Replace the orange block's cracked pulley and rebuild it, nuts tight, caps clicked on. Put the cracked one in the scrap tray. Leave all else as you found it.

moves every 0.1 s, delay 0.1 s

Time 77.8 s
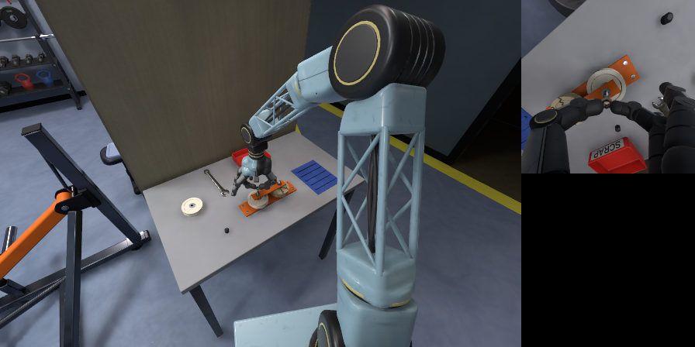C543 R497672411500600500400500504009t500481658i530595676m500513660r470595676e546527339

R473514531501532504500
R468526537501538504500
R466527538502539504500
R467527536504539504500
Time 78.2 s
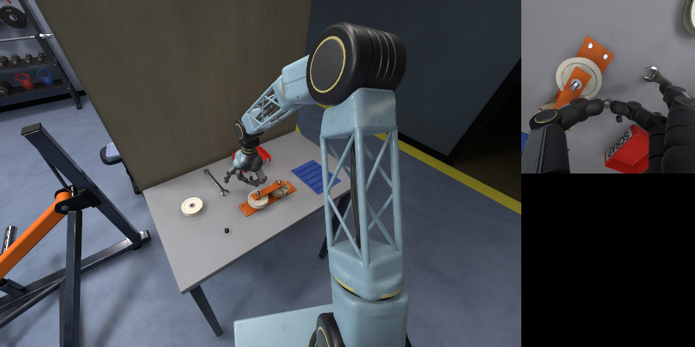C543 R487676421495600501409495542009t500481658i530595676m500513660r470595676e539533345

R468528535505536504500
R477529524504526503500
R488529514503515501500
R497525505
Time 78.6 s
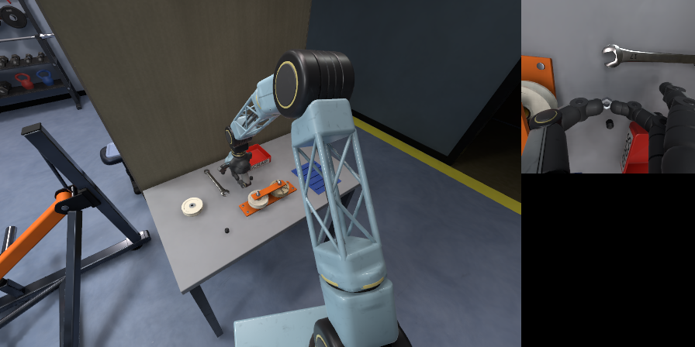C543 R474688435493599508442489580009t500481658i530595676m500513660r470595676e525543354

R499518502
R500510499
hold
hold
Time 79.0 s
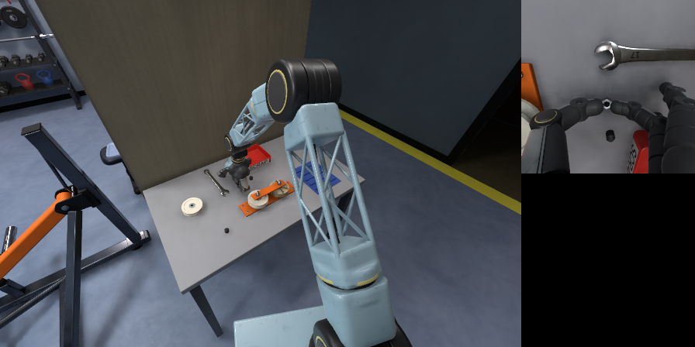C543 R473695436493599510444488582009t500481658i530595676m500513660r470595676e521547357

hold
Rt500505497m500494497
Rt500502499m500498499
Rt500499500m500501500
hold
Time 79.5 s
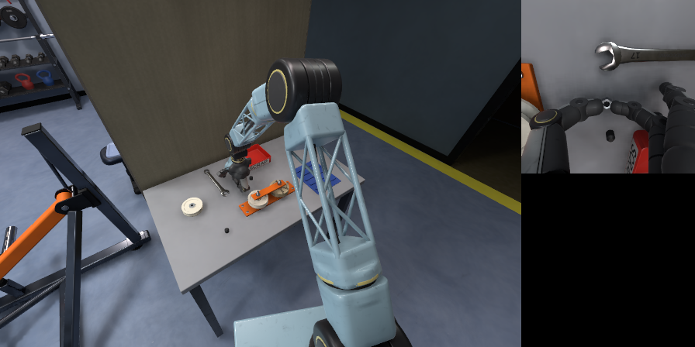C543 R473695436493599510444488582009t500481658i530595676m500513660r470595676e521547357

Rt500498500m500501500
Rt500497500i500510495m500505500r500510495
Rt500495500i500517491m500507500r500517491
Rt500496500i500517490r500517490
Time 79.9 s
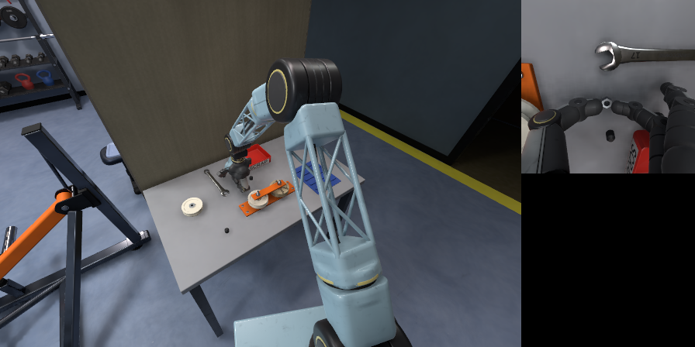C543 R473695436493599510444488582014t500479658i530599674m500516660r470599674e522547357

Rt500498500i500516489m500504500r500516489
Ri500514489r500514489
Ri500511492r500511492
Ri500507494r500507495
